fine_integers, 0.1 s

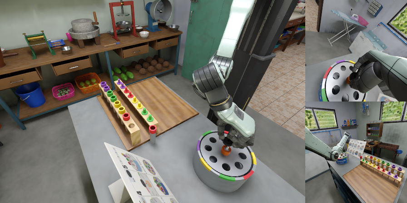R 452 412 187, -1 -1 -100, -59 81 0, 26, tips 20 33 149, 31 77 150, 8 79 150, -13 52 67. Camera 840 595 648, -32 -69 -65, -90 43 0
45225,41186,18698,9751,-29762,86,2614,1988,3280,14871,3115,7713,14952,754,7895,14964,-1345,5201,6733

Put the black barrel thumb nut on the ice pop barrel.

45192,41937,18182,10067,-29740,17,1144,2090,5280,14267,2966,6952,14798,720,6980,14697,-1344,5209,6735
